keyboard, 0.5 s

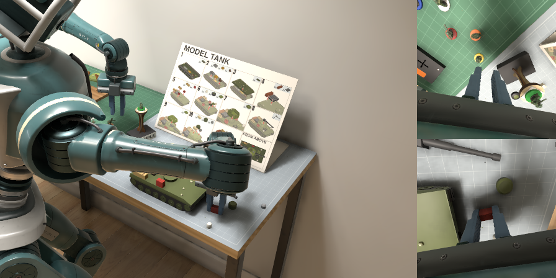R 83 873 972, 1 100 -1, 93 -1 -36, 21. L -235 795 1320, -1 100 -1, 100 1 -3, 19. Base. Camera 888, 4 56 83, 100 -7 0

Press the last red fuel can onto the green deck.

R> a19 r62 w21 e2 x5
